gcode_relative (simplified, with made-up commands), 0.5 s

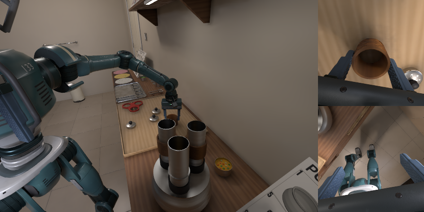R 369 -188 1244, 0 0 -100, 0 -100 0, 110. L 422 492 871, -1 0 -100, -98 -21 1, 65. Base. Camera 613 -223 1364, -31 82 -48, 95 31 -8

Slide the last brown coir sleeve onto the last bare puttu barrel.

T2 G91 G1 X8.5 Y-26.3 Z89.7 A0.0 B0.0 C0.0 S55.5
